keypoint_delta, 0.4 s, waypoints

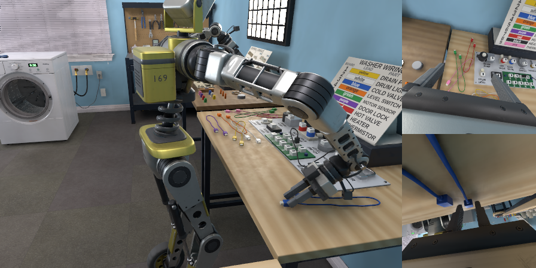R 265 494 685, -75 67 0, 0 0 -100, 28. L 219 202 1488, 71 70 6, 9 0 -100, 110. Base. Camera 515, 0 39 92, 100 0 0

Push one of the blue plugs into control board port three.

R498504499501500500501500500 L500500500 B500500500
